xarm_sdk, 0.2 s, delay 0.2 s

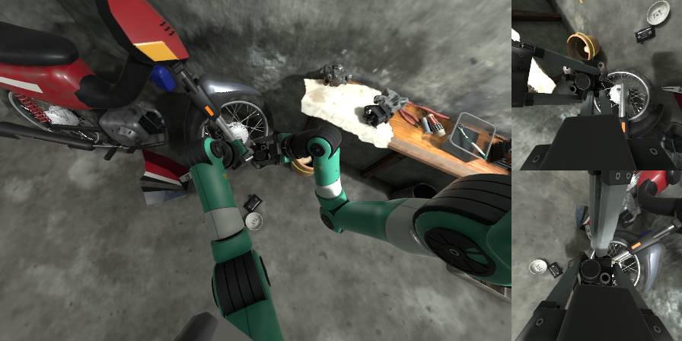R 360 -284 53, 67 8 -74, 56 -71 42, 61. L 382 -256 72, -5 -55 -83, 45 74 -51, 10. Base. Camera 228 -48 578, 19 -31 -93, -86 -51 0
right.set_servo_cartesian([360.4, -284.3, 53.3, 150.3, -31.5, 54.7])
right.set_gripper_position(645)
left.set_servo_cartesian([382.4, -255.6, 72.4, -148.5, 12.1, 156.1])
left.set_gripper_position(107)
base.move(0.0, 0.0, 0.0)

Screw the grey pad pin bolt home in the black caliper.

right.set_servo_cartesian([361.3, -285.0, 55.3, 150.1, -31.5, 54.6])
right.set_gripper_position(542)
left.set_servo_cartesian([381.9, -255.9, 72.4, -172.6, 33.0, 97.7])
left.set_gripper_position(95)
